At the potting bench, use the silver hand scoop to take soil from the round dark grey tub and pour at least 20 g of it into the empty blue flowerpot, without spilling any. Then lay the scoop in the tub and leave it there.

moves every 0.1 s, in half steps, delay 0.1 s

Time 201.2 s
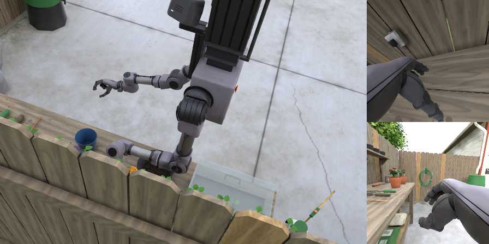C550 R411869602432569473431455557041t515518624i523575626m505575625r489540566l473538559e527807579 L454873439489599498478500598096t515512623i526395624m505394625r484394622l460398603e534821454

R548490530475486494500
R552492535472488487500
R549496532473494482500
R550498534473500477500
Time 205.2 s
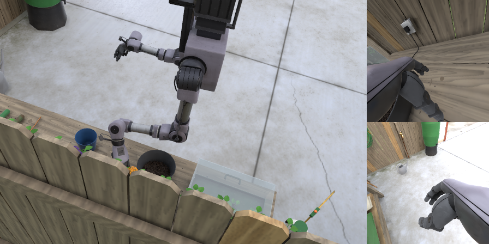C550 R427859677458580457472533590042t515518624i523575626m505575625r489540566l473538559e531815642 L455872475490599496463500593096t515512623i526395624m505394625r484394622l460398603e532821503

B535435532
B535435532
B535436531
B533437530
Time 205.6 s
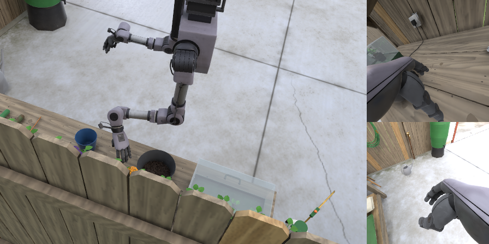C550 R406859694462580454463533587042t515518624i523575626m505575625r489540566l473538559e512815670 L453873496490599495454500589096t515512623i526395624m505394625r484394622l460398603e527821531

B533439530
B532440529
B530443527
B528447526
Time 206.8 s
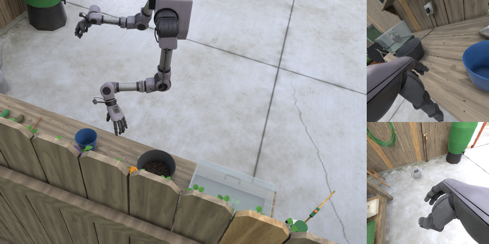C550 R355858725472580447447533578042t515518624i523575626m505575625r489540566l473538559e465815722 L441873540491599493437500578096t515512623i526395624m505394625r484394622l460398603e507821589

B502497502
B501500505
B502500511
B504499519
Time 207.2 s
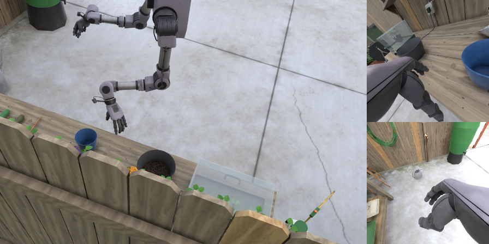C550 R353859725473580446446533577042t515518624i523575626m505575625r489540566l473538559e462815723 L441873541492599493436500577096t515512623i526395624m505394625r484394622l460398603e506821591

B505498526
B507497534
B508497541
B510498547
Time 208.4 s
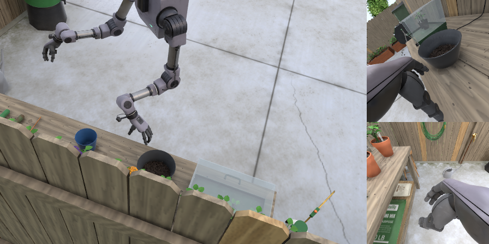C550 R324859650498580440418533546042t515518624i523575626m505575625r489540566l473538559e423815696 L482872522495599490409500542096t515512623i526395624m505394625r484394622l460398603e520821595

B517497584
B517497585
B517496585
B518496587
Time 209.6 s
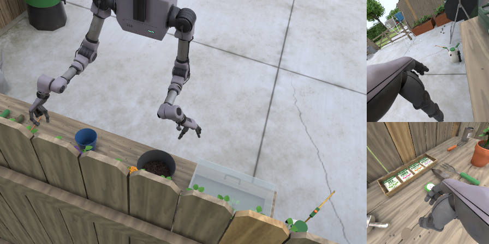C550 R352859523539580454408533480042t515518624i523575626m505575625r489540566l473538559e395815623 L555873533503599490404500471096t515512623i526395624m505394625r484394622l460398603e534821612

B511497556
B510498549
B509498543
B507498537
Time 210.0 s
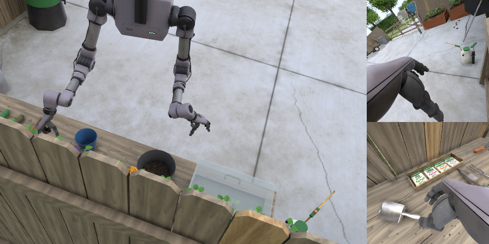C550 R371859498546580462413533464042t515518624i523575626m505575625r489540566l473538559e397815604 L570873543505599490411500455096t515512623i526395624m505394625r484394622l460398603e536821618

B506498531
B505499522
B503499516
B501500508
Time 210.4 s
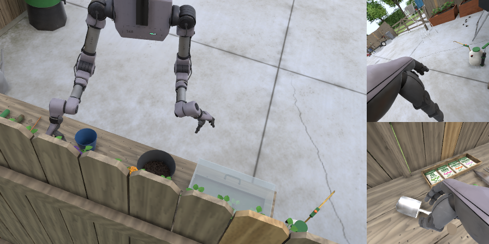C550 R383859486549580466416533456042t515518624i523575626m505575625r489540566l473538559e399815594 L577873550506599491415500447096t515512623i526395624m505394625r484394622l460398603e536821621

hold
hold
hold
hold
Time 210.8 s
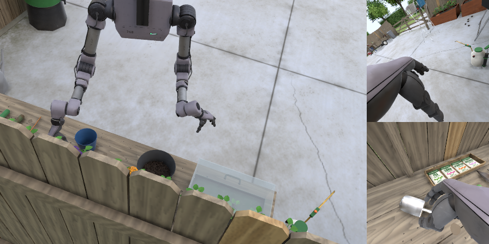C550 R385859485550580467417533455042t515518624i523575626m505575625r489540566l473538559e399815593 L578873551506599491416500445096t515512623i526395624m505394625r484394622l460398603e536821621

hold
R497510499
R496524500
R493544499500502500500
R492560497
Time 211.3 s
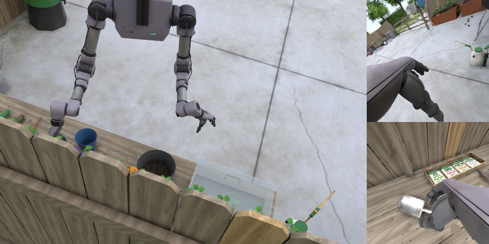C550 R385861485550580467417533455042t515518624i523575626m505575625r489540566l473538559e399815593 L578873551506599491416500445096t515512623i526395624m505394625r484394622l460398603e536821621

R489566496500504500500
R488566497
R490556498
R493548499499502503500
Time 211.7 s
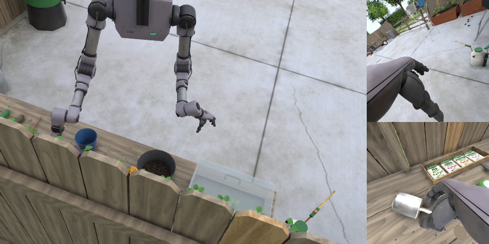C550 R382874484550580466416533457042t515518624i523575626m505575625r489540566l473538559e401814590 L578873551506599491416500445096t515512623i526395624m505394625r484394622l460398603e536821621

R496532500
R497518499500502500500
R497508499
hold
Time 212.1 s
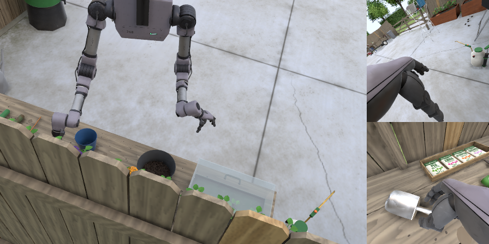C550 R381882484549580465416533457042t515518624i523575626m505575625r489540566l473538559e402814587 L578873551506599491416500445096t515512623i526395624m505394625r484394622l460398603e536821621

hold
R502508499t500502500i500498500m500499500
R503518496t500503500
R504524494t501512498i500494499m500495499r500500498l500500499
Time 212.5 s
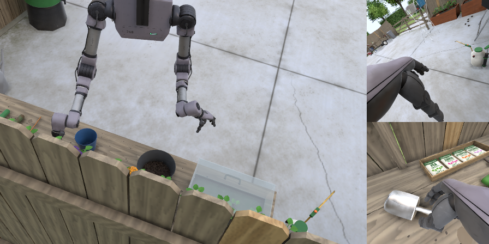C550 R381883484549580465416533458041t515519624i523574626m505575625r489540566l473538559e402813587 L578873551506599491416500445096t515512623i526395624m505394625r484394622l460398603e536821621

R503528492t500502500i500498500m500498500r500499500l500499500
R503530492t500505499i500496499m500497499r500500499l500500499
R505528493t501511498i499493499m500494499r500500497l500500498
R505522496t500500501i500498500m500498501r500500501l500500501
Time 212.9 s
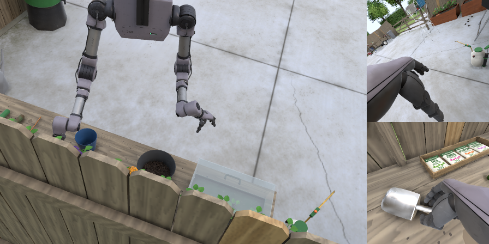C550 R382889482549580465416533457031t515525624i523570625m505572625r489540566l473537559e404812582 L578873551506599491416500445096t515512623i526395624m505394625r484394622l460398603e536821621

R503514496t499499502i500498501m500497502r500500502
Rt499499502i500498501m500497501r500500502
R500502500500502500500t500503500i500496500m500495500
Rt500506500i499495500m500494500
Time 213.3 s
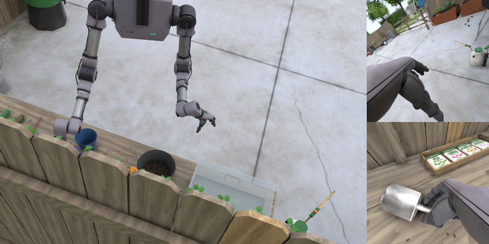C550 R383892481549580465416533457023t515528625i522566625m505567626r489540566l473537560e405810578 L578873551506599491416500445096t515512623i526395624m505394625r484394622l460398603e536821621

Rt500505500i500495500m500495500
Rt500505500i500495500m500494500
Rt500499500i500499500m500494500
Rm500494500
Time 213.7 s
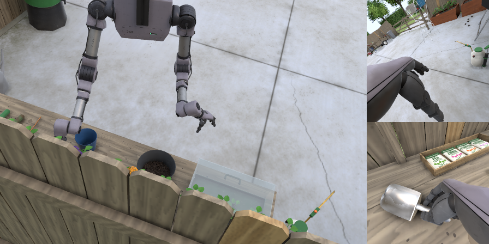C550 R383892481549580465415533458013t515532625i522561626m505560626r489540566l473537560e405810578 L578873551506599491416500445096t515512623i526395624m505394625r484394622l460398603e536821621

Rt500503499i500498499m500499499
Rt501516496i499493498m500496497r500500499l500500498
Rt502526491i499488496m500491495r500500497
Rt503531487i499485494m500487493l500500497
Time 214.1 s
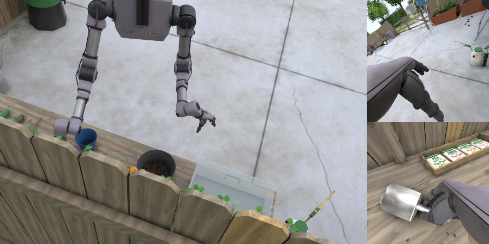C550 R383892481549580465415533458011t515532625i522560625m505557625r489540566l473537559e405810578 L578873551506599491416500445096t515512623i526395624m505394625r484394622l460398603e536821621

Ri499485494r500500497
Rt504528488i499484494r500500497l500500498
Rl500500498
Rr500500497l500500498
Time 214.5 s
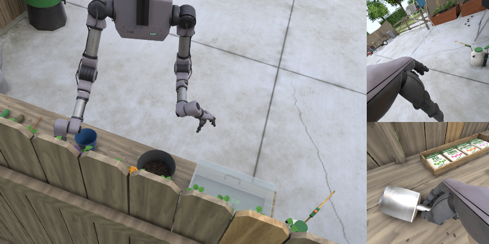C550 R382892481549580465415533458009t514535624i522560625m505557625r489540562l473537556e405810578 L578873551506599491416500445096t515512623i526395624m505394625r484394622l460398603e536821621

hold
R500498500t505528488r500501497l500501498
R497492499
R496482500500498500500
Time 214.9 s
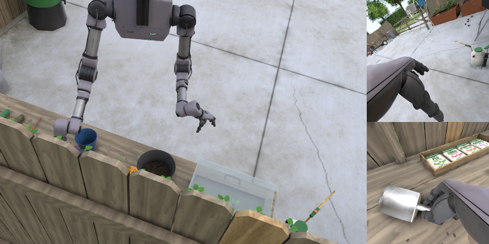C550 R383892481549580465415533458009t514535624i522560625m505557625r488540558l473538554e405810578 L578873551506599491416500445096t515512623i526395624m505394625r484394622l460398603e536821621

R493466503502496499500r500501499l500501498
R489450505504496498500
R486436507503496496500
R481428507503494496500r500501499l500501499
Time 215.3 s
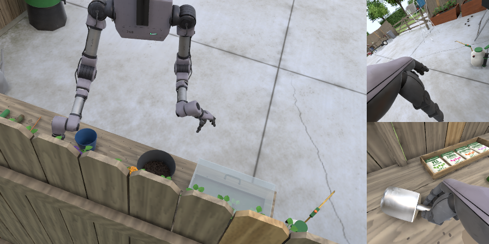C550 R381885482549580467416534457008t515535624i522560625m505556625r488542557l473539552e403812583 L578873551506599491416500445096t515512623i526395624m505394625r484394622l460398603e536821621

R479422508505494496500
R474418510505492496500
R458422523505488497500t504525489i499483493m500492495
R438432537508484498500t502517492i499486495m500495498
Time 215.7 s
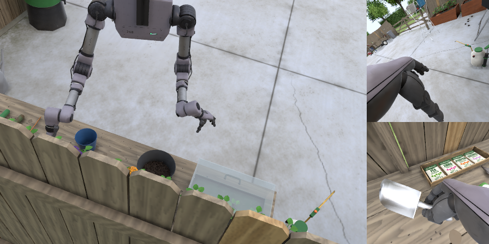C550 R377869484553580471419537455000t517545621i521556624m505549621r488543555l472540551e395812589 L578872551506599491416500445096t515512623i526395624m505394625r484394622l460398603e536821621

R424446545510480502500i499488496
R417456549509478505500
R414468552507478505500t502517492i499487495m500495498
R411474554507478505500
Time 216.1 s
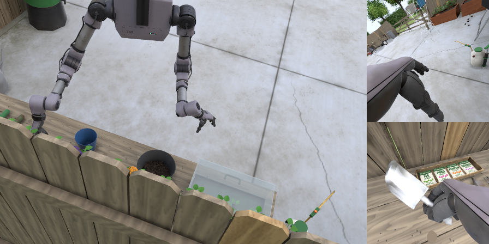C550 R362857494554582483425539447000t517547621i521555625m505547621r488543555l472540551e378807595 L578873551506599491416500445096t515512623i526395624m505394625r484394622l460398603e536821621

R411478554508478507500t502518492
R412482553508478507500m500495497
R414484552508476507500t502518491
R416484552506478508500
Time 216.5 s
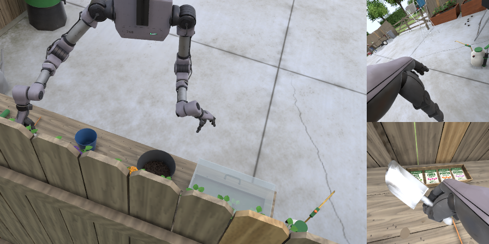C550 R343853506552586497432538437000t517547621i521556625m505547621r488543556l472540551e361797602 L578873551506599491416500445096t515512623i526395624m505394625r484394622l460398603e536821621

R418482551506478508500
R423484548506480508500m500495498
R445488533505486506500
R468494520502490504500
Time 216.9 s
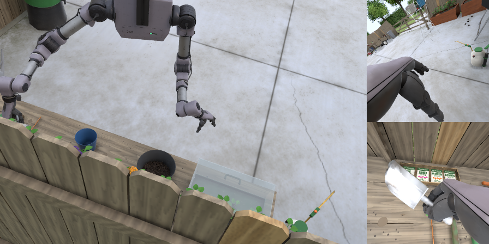C550 R326849517546588509441538429000t517547621i521556625m505546621r488543556l472540551e351786606 L578873551506599491416500445096t515512623i526395624m505394625r484394622l460398603e536821621

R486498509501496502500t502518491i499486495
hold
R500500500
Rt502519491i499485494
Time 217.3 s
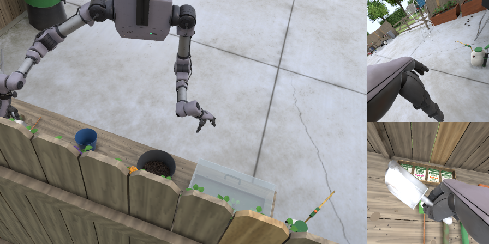C550 R321849520544589512443538427000t517547621i521556625m505545621r488543556l472540551e349783606 L578873551506599491416500445096t515512623i526395624m505394625r484394622l460398603e536821621

hold
B500505503
Rt502519490m500495497 B500514508
B501524514
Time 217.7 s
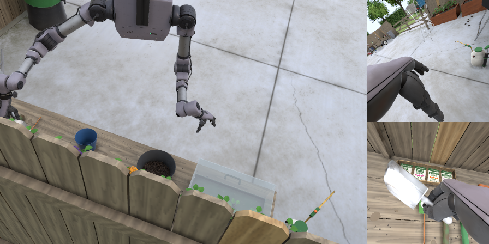C550 R322849520544589512443538427000t516547621i521556625m505545621r488543556l472540551e350783606 L578873551506599491416500445096t515512623i526395624m505394625r484394622l460398603e536821621

B501533519
B501542524
B501550528
Rt502519490 B501557532
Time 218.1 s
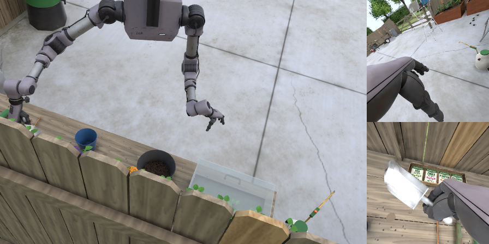C550 R341849512543589515447538424000t516547621i521556625m505545621r488543556l472540551e364783600 L596873557506599491419500441096t515512623i526395624m505394625r484394622l460398603e550821625

R502500499 B501562535
B501566538
B501569539
B500570540
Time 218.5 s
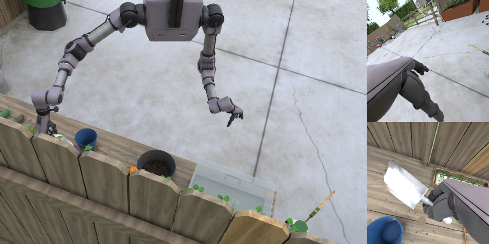C550 R380849500541589519455538419000t516547621i521556625m505545621r488543556l472540551e394784589 L629873571507599492426500433096t515512623i526395624m505394625r484394622l460398603e576821633

B500569539
B500568539
B501563536
Rt502520490 B501560534
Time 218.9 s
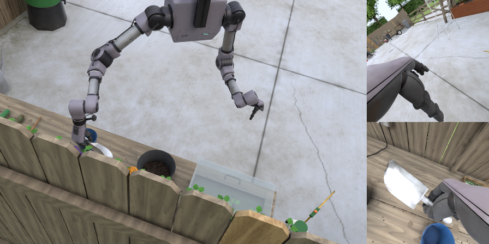C550 R427849491539589524465538414000t516547621i521556625m505545621r488543556l472540551e429784581 L665872590508599493434500425096t515512623i526395624m505394625r484394622l460398603e605821646

B501553531
B501547527
B501538522
B500529517
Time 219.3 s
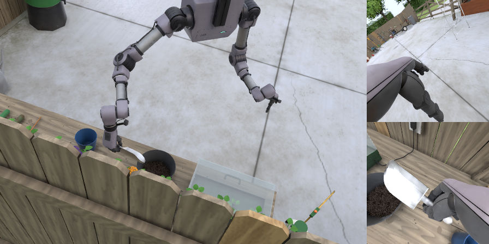C550 R463849488536589527473538411000t516547621i521556625m505545621r488543556l472540551e458784578 L691872609509599494442500419096t515512623i526395624m505394625r484394622l460398603e626821659

B500519511
B500509505
hold
hold
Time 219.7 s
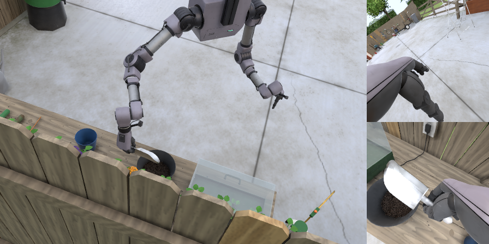C550 R477849488535589529477538410000t516547621i521556625m505545621r488543556l472540551e469784577 L701872617509599494445500417096t515512623i526395624m505394625r484394622l460398603e634821665

hold
Rt502520489i499486494
hold
hold
